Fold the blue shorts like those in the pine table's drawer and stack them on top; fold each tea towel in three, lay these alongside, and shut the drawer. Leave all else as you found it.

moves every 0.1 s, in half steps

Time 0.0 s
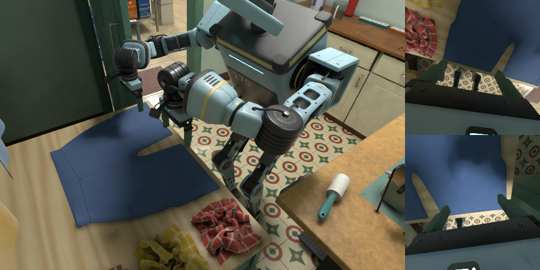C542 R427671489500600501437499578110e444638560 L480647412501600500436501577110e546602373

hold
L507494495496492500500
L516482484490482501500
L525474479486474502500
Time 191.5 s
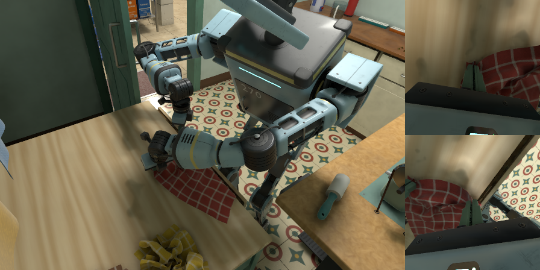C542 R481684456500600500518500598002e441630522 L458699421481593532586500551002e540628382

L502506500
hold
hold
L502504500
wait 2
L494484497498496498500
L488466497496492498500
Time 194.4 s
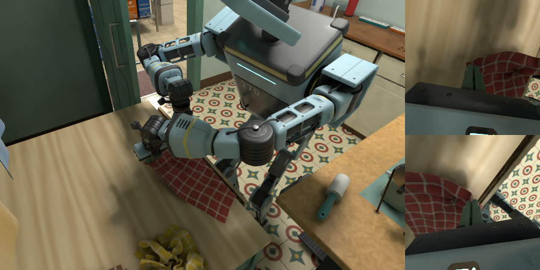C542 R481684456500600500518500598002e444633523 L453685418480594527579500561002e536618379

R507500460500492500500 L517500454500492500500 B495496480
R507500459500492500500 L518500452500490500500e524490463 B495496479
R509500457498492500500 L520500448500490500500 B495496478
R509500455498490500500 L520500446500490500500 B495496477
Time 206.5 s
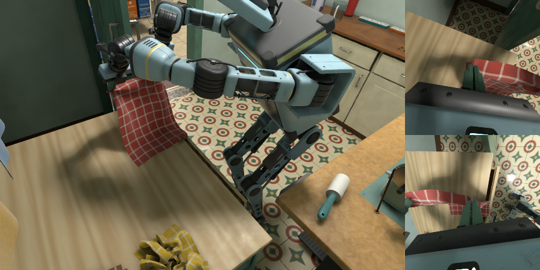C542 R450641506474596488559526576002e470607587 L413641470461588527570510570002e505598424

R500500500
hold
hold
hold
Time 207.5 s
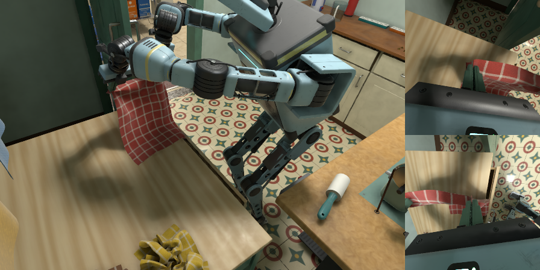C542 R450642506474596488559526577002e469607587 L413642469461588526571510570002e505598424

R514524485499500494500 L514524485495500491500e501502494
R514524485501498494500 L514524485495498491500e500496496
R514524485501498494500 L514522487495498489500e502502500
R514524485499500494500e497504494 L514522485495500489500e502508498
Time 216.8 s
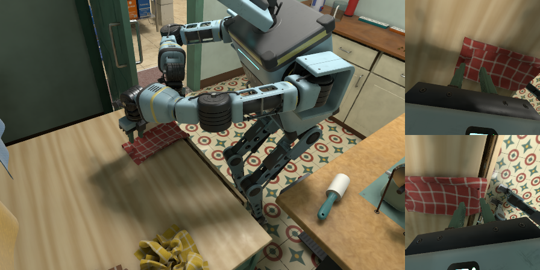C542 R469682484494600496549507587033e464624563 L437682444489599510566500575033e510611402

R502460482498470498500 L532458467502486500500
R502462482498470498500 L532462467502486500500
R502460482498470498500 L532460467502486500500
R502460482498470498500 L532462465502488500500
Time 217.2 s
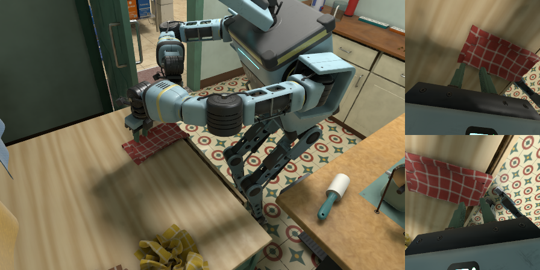C542 R470675481496600494531507595033e463620560 L443675437487599510559500581033e515605390

R502462482498470498500 L532460465502488500500
R502464484498472498500 L530464469500488500500
R501476490498484498500 L518478480500492500500
L507492493
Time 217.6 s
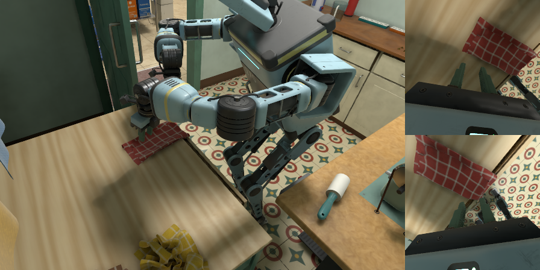C542 R470667477499600492511508599033e462616558 L450667431485599509552500586033e521600382

R500500500500500500500
L500500502500500500500
hold
hold
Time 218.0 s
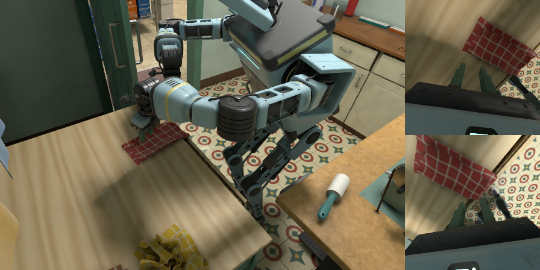C542 R470666477499600492510508599033e462616558 L450666430485598509551500586033e521600382

hold
B501500507
B504501518
B507502531
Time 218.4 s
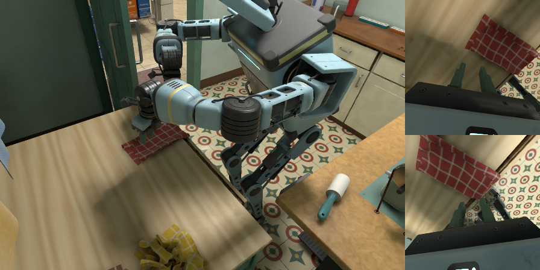C542 R470666473499600491507509599033e460616555 L452666426485599509548500588033e523600380

B510503543
B512503554
B514504563
B516505570
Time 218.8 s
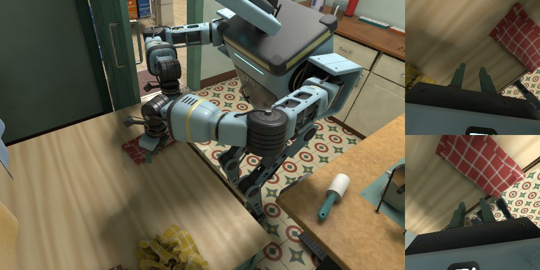C542 R471666454501600492493509599033e448616532 L460666405484599506535500594033e537600370

B517505574
B517505577
B516505577
B516505575
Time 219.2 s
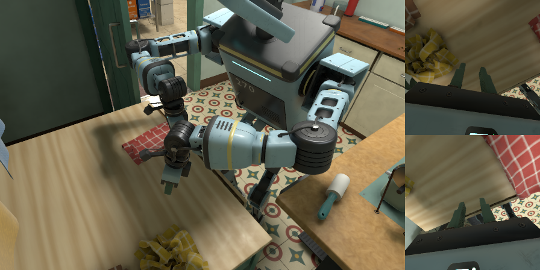C542 R479667422503600492468508594033e438616497 L480667372483598502510499599033e561600358

B515505570
B514504563
B512503555
R500500502 B510503545
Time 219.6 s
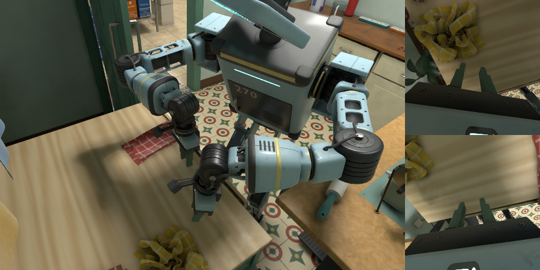C542 R488667403504600493453508588033e436616465 L498667353483598500494499600033e583600353

B508502533
B505501520
hold
hold
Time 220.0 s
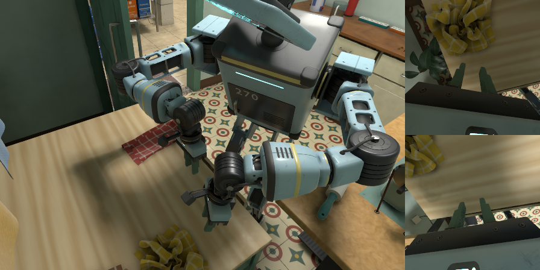C542 R493667395505600493447508584033e436616454 L506667346483598498487499599033e591600352

hold
hold
hold
R495506487498486502495 L501496494500504500500
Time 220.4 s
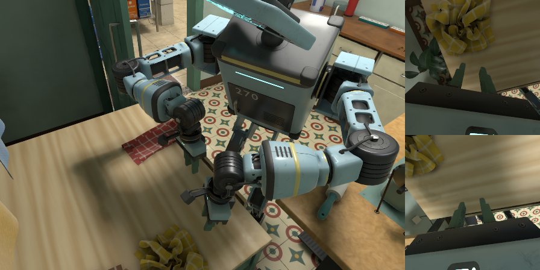C542 R493667396505600493447508584033e436616454 L506667347483599498487499599033e591600352

R491512477496470502500 L501492488500508500500
R489514471494464503500 L500490484500510500500
R487514470494464503500 L500490484500510502500
R487514472494462503500 L502490486500510502500
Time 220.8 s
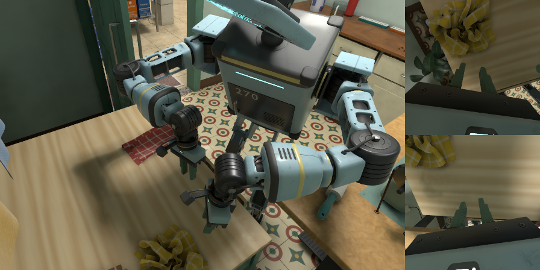C542 R490670389505599490426510566028e437618453 L506664343482598500495499600033e592600352

R489514473494462501500 L502490484500510500500
R489514471494464503500 L502490484500510500500
R489512471494464503500 L500490486500510500500
R489512471494464503500 L502490484500510500500
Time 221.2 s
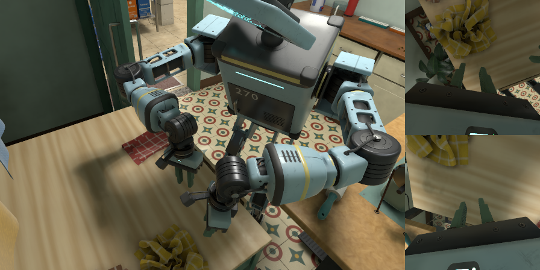C542 R488672383506599487410511543028e438619452 L506662340482598501502499600033e592600352

R489514473494464503500e505498493 L500490486500510502500
R489514473494464501500 L500492484500510502500
R489512473494464501500 L502492484500510500500
R489514471494464503500 L502490486500510500500
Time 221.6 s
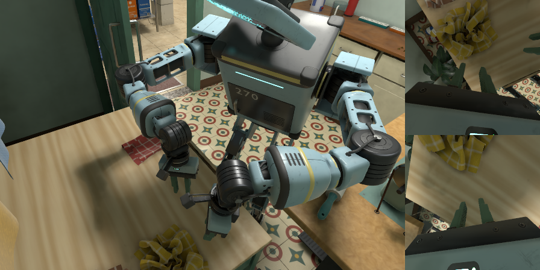C542 R485675377508598485402511517028e439619451 L506660337481598503510499599033e592600352

R489514471494464503500 L500490486500510502500
R489514473494464503500 L500490484500510502500
R489514473494464503500 L502490484500510500500
R489514473494464503500 L502490486500510500500
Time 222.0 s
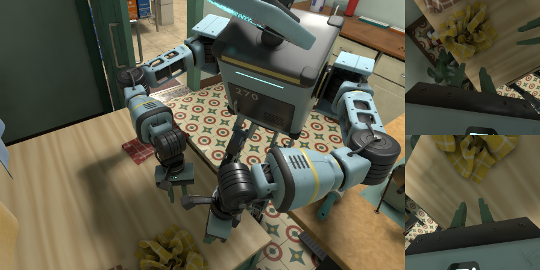C542 R483679371511598483401509490028e441621449 L507658334481598504518499598033e591600352

R489512473494464501500 L502490486498510500500
R489512473492464501500 L502490486498510500500
R491514473492464503500e510500487 L500490484500510502500
R491514473494464503500 L500490484500510502500
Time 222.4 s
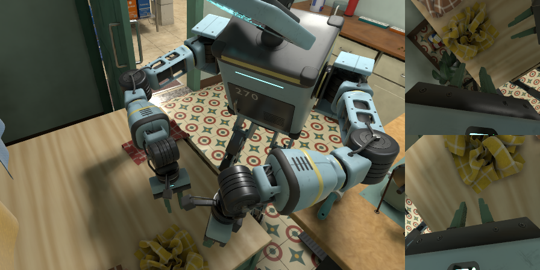C542 R481682365514597482407506463028e443622446 L507656330480598505525500597033e591600352

R489512471494464503500 L502492484500508500500
R489512473494464503500 L502490486500508500500
R491514473494464503500 L500490486500510500500
R489514473494464503500 L500490484500510500500
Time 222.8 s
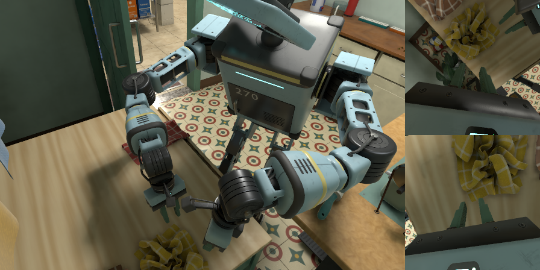C542 R479684359517597482420502440028e447623443 L507654327481598507532500595033e589600352

R491514475494466503500 L502492486500510500500
R494508485496480502500 L501496492
L500498498
hold
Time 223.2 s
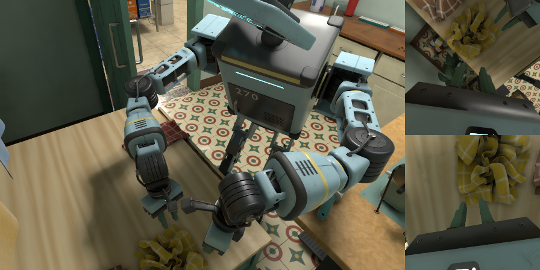C542 R478686357518597482428500430028e449625441 L507653326481598507535500594033e588600353

R498500500500500500500
hold
hold
R499526490
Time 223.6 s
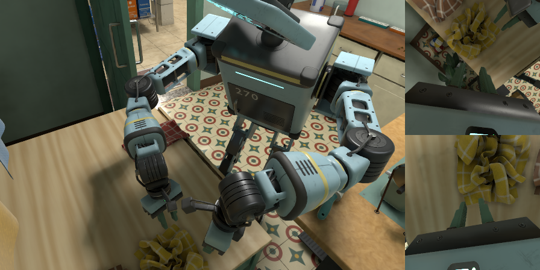C542 R478686356518597482428500430028e449625441 L507653326481598507535500594033e588600353

R496550481500500502500
R498548486
R499528492
R500520500
